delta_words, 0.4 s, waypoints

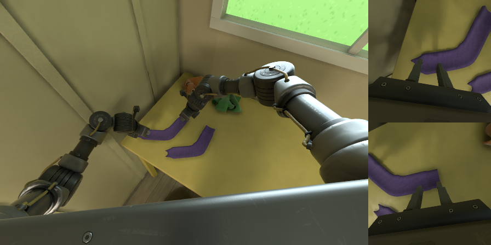R 6 710 492, -27 94 21, 62 0 79, 36. L -209 723 409, 16 92 35, 91 0 -41, 36. Base. Head -6 57. Camera 1571, 0 84 54, 100 0 0

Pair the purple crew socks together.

R left 16 down 35 away 10 tipaway 0 L right 2 down 22 away 1 tipnear 2 tipleft 1 B500500500 E501500
